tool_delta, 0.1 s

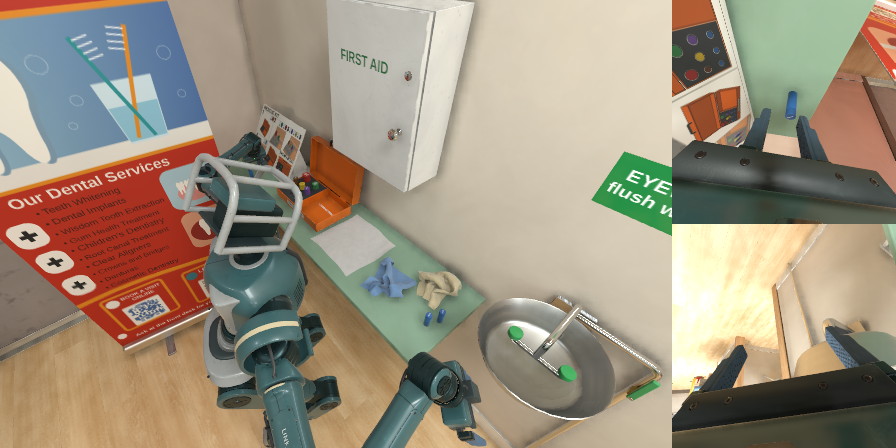R 264 754 208, 57 82 -3, 7 0 100, 110. L -445 838 1330, -25 87 43, -86 1 -52, 37. Base. Camera 935, -3 69 73, 100 4 0

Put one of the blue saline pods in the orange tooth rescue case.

R500500500 L482511519495500490502 B500500500
